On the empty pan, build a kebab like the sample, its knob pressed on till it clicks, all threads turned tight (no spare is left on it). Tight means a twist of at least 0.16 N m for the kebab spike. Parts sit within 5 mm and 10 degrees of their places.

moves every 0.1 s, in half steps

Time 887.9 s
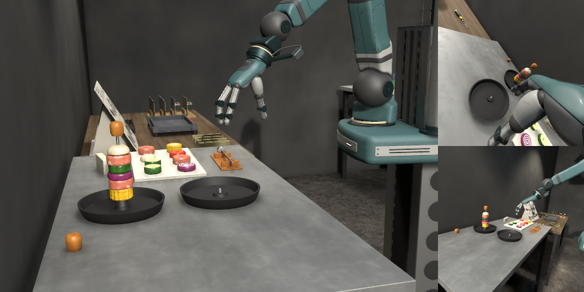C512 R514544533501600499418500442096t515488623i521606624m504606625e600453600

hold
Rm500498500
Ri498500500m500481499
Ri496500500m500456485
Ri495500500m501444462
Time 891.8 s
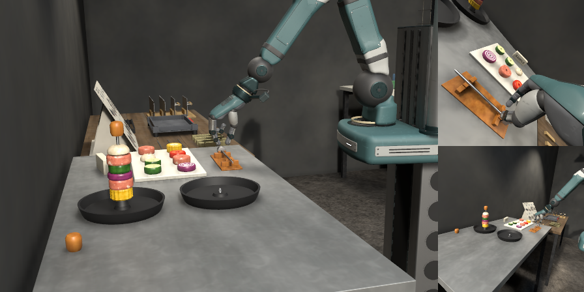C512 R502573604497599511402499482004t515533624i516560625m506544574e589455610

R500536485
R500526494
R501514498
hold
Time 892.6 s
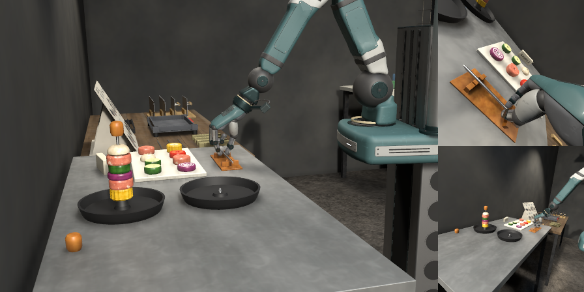C512 R502579602497599510402499481000t515536624i516556626m506544574e584456609

Rt500504500i501494500
Rt500501500i501496500
Rt500504499i501495498m500500499
Rt500508497i501491496m500500497
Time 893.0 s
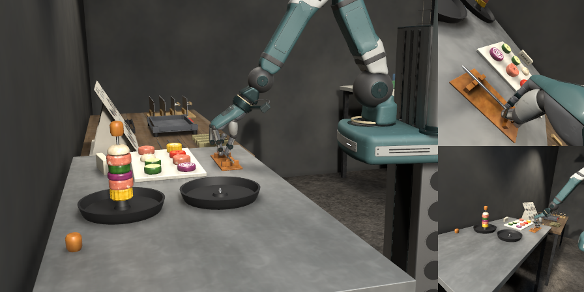C512 R502579602497599510402499481000t515536625i517553626m506544574e584456609

Rt501511496i501491496
Rt501512496i501493496m500500497
Rt501511496m500500497
Rt501512496m500500497
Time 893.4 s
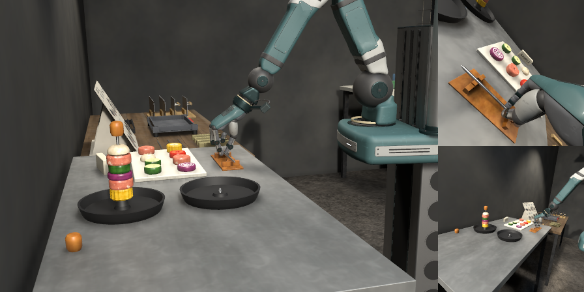C512 R502579602497599510402499481000t515538624i516554625m506544570e584456609

Rt501510497m500500497
hold
R500496500m500500497
R500482500
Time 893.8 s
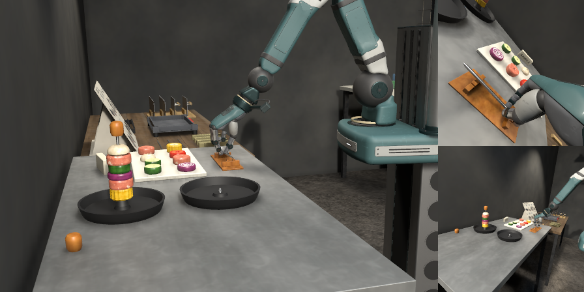C512 R502579602497599510402499481000t515538624i516554625m506544567e584456609

R499466498501500502500
R501462487495502503500t502509497m500500497
R499464473489506507500
R501468448478512512500
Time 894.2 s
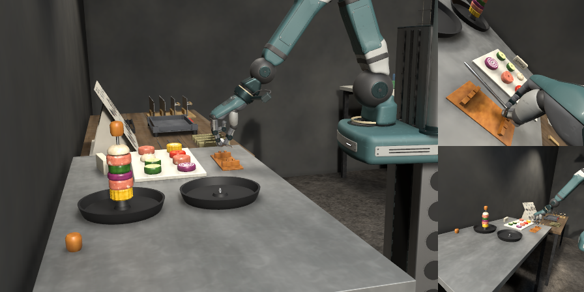C512 R501571598493600504401494485000t515538624i516554625m506544564e591454609

R501474425467516517500
R501476413462518521500
R500476409456516520500
R502478406453514517500
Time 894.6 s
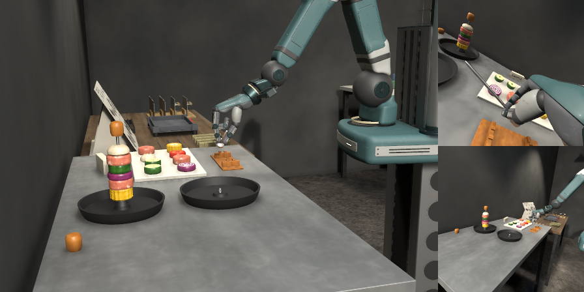C512 R501565578478595476403477502000t516538624i516554625m506544563e594453606

R502482406450512513500
R500486407447510512500
R500488407447508510500
R500492407446506508500
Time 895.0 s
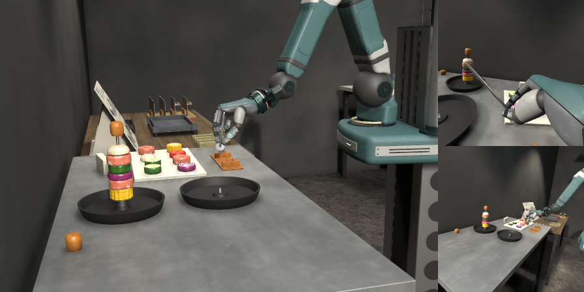C512 R500561557467576445406474519000t516538624i516554625m506544563e589455601

R500496409443504505500
R498500409445502502500
R499502411444500500500
R497504412444498499500
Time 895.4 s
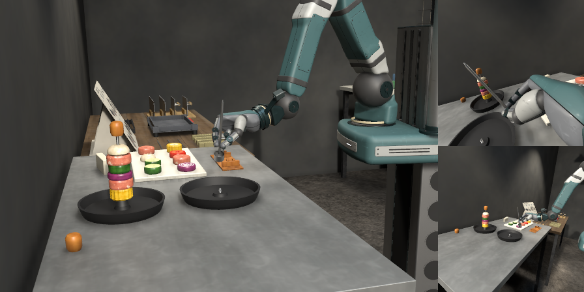C512 R499560536465547419406483530000t516538624i516554625m506544563e578461591

R498506414446496498500
R498508414447494496500
R497514420451492495500
R499528449465494495500
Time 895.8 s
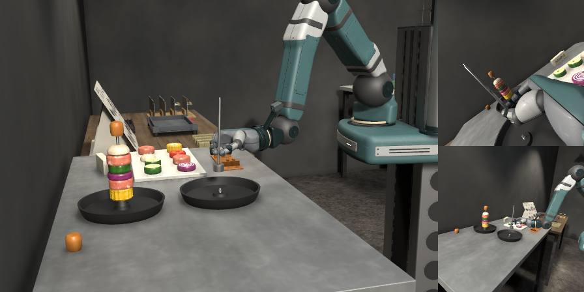C512 R499562518470514406405498530000t516538624i516554625m506544563e567473578

R500540477482498496500
R500532494
R499518498
R500512500
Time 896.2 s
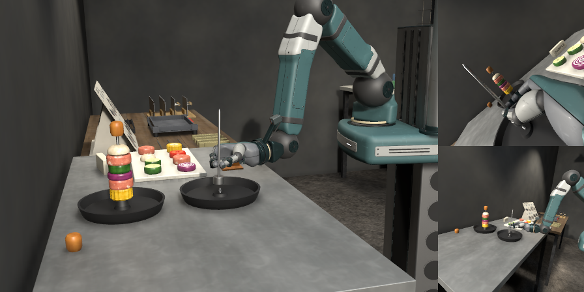C512 R499568516471510405404500529000t516538624i516554625m506544563e562480573

R501510502
hold
R500500500
hold
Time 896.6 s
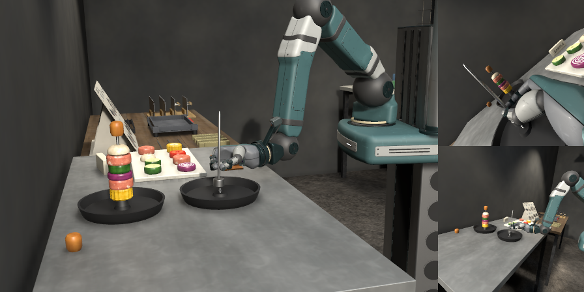C512 R499569516471510405404500529000t516538624i516554625m506544563e561481572

hold
R504500501500500500500
R506502500
R504504499
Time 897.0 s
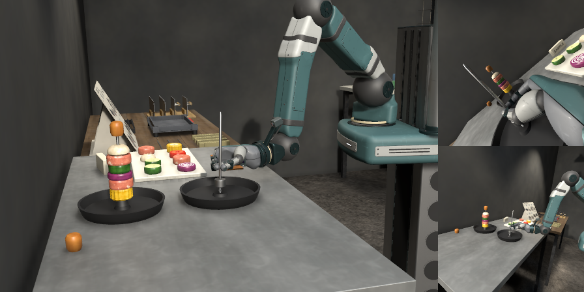C512 R499569517471510405404500529000t516538624i516554625m506544563e561481572

hold
hold
hold
R500504500
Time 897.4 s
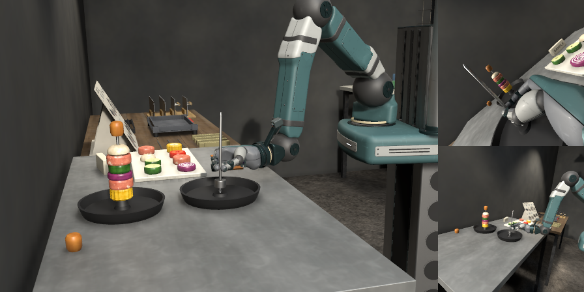C512 R499569516471510405404500529000t516538624i516554625m506544563e561482572

R500508500
R500506500
R500504500
R500504500
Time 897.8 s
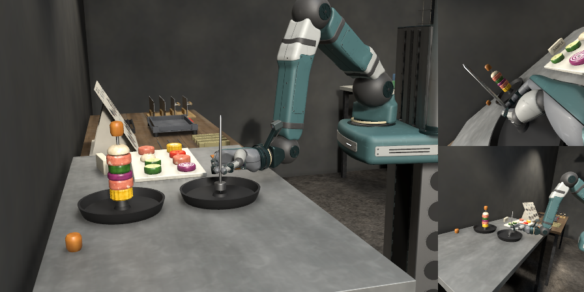C512 R499571516471510405404500529000t516538624i516554625m506544563e560483571

R500504500
hold
hold
hold
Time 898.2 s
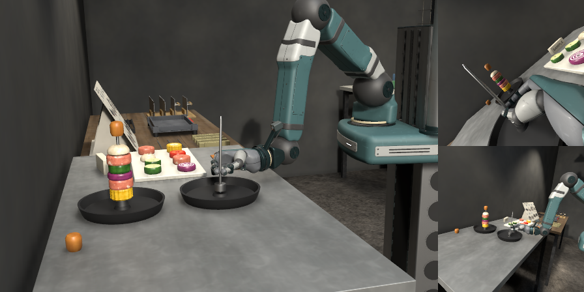C512 R499571516471510405404500529000t516538624i516554625m506544563e560483571

R500502500
R501504502
R501504502
R502504501
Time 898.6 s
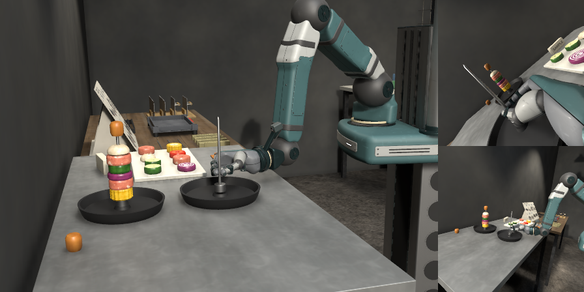C512 R499572516471510405404500529000t516539624i516555625m506544563e559484571

hold
hold
R500500500500500500500
hold
hold
hold
R500500500
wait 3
Rt500508497m500501499
Rt500504499i501496499
R502502501t500499500i500501500m500499500
Rt500498500i499502500m500499501
R501502502t500496500i499504500
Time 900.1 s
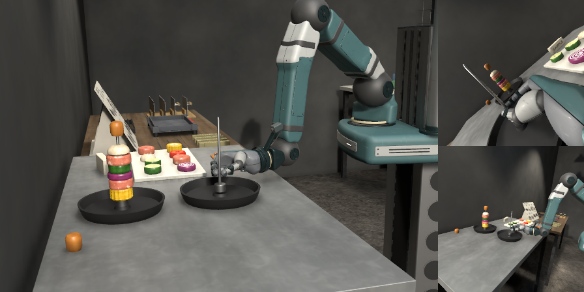C512 R499572516471510405404500529000t516538624i516557626m506544563e559484571

Rt500488500i499512499m500500502
Rt499486500i499516499m500500504
Ri499512500
Ri500505500m500500507
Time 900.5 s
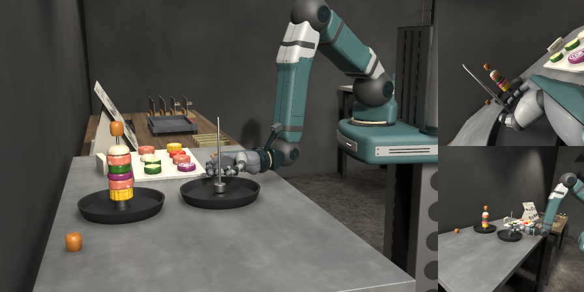C512 R499572516471510405404500529017t515525624i515571625m506544567e559484571

Rm500500506
Rm500500506
R500500500504500499500t500499501m500500502
R500498500508500500500m500500502
